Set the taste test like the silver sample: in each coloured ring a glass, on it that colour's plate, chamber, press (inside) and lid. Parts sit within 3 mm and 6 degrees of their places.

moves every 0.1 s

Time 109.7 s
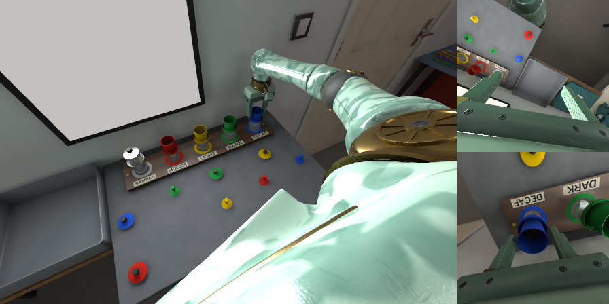C553 R532634405500600500411500455061e568564344 L417545274501600499425500434110e394491205 E459552

R501484499
R506478495
R512477488
R522487478
R532499469499500500473
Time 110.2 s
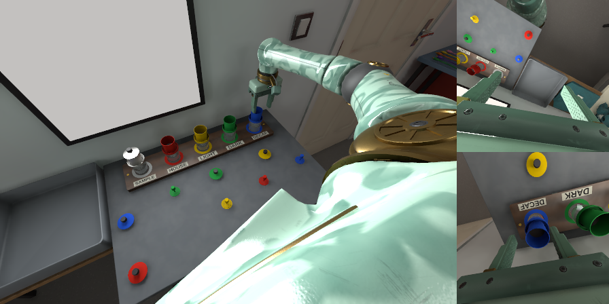C553 R537625400500600501411501455061e579559341 L417545274501600499425500434110e394491205 E459552

R537510464
R537517464
R536520464
R536521465500499501500
R536522465
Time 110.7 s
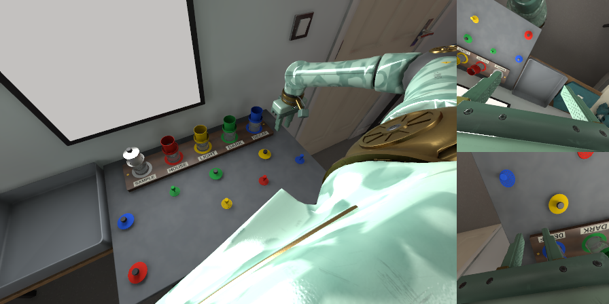C553 R556634380500600500411500455034e599546331 L417545274501600499425500434110e394491205 E459552

R536522465
R534522467
R531522470
R523517478
R515511486
